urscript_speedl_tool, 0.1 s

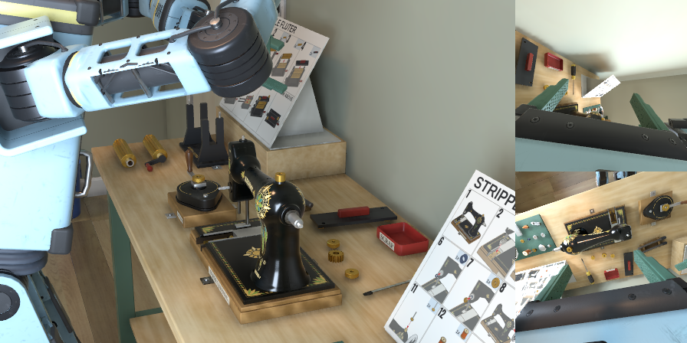R -10 286 1318, 0 100 0, -30 0 95, 110. L 42 354 1547, 78 26 -56, -8 -86 -50, 110. Base. Camera 696, 0 35 94, 100 0 0

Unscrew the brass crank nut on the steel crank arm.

speedl(in_tool([0.000, 0.000, 0.000, 0.00, 0.00, 0.00]), a=5) # right
rq_move(0) # right
speedl(in_tool([-0.225, 0.101, 0.006, -0.72, -0.63, 2.04]), a=5) # left
rq_move(0) # left
set_base([0.000, 0.000, 0.00])
